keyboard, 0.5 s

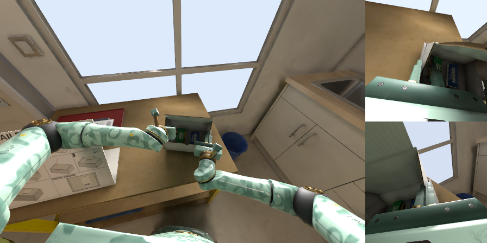R 127 479 368, 19 6 98, 98 5 -19, 2. L -76 461 390, 8 65 76, 100 -4 -8, 22. Base. Camera 1387, 0 73 69, 100 0 0

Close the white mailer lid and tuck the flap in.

R> x2 L> a35 r60 s21 k19 e26 j13 z13
